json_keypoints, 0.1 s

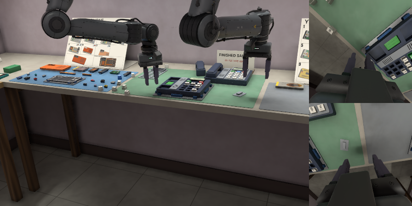R 272 -310 101, 0 1 -100, 0 -100 -1, 71. L 192 106 62, 0 -1 -100, 60 -80 1, 30. Base. Camera -986 -480 494, 83 41 -38, 42 -91 -6
{"right": {"points": [271.8, -310.2, 220.8, 272.0, -264.0, 101.0, 272.5, -355.1, 100.5]}, "left": {"points": [192.3, 107.2, 181.5, 207.3, 85.8, 61.8, 177.4, 126.0, 61.3]}, "base": [0.0, 0.0, 0.000]}

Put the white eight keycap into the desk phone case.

{"right": {"points": [271.6, -310.3, 220.8, 271.9, -264.3, 101.0, 272.3, -355.3, 100.6]}, "left": {"points": [183.9, 164.4, 180.5, 192.1, 140.5, 60.6, 175.7, 187.8, 60.5]}, "base": [-0.1, 0.1, 0.000]}
